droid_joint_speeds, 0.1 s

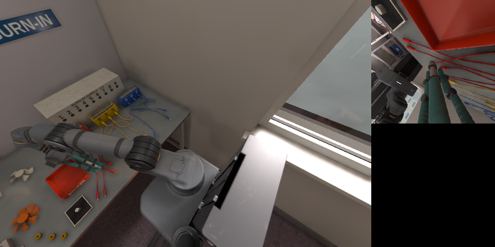R joints -18 -8 77 36 -54 149 -143, 468 206 49, -70 -22 -68, 65 21 -73, 24. Torso joints 703. Base. Camera -18 110 727, 33 -47 -82, -82 -58 0

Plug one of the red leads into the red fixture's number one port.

[0.33, -0.42, -0.21, 0.50, 0.60, -0.67, 0.59, 0.81, 0.001, 0.000, 0.000, 0.00]
